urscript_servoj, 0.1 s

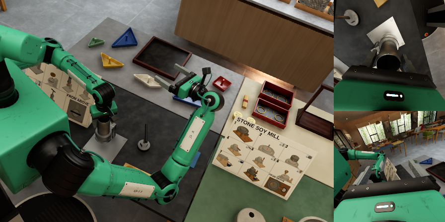R joints 44 24 -5 99 -67 87 -35, 583 -164 575, -4 100 -7, 100 4 -9, 110. L joints 63 22 -86 116 64 -96 159, 421 13 216, 1 2 -100, -92 39 0, 72. Torso joints 793. Base. Camera -114 -615 1337, 56 33 -76, 66 -73 17
servoj([0.7610, 0.4228, -0.0795, 1.7294, -1.1752, 1.5156, -0.6105]) # right
rq_move(0) # right
servoj([1.0935, 0.3793, -1.4930, 2.0179, 1.1157, -1.6817, 2.7668]) # left
rq_move(88) # left
set_torso([0.793])
set_base([0.000, 0.000, 0.0000])

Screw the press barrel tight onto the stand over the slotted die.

servoj([1.0887, 0.3754, -1.4891, 2.0169, 1.1079, -1.6931, 2.8133]) # left
set_base([0.000, 0.000, -0.0004])
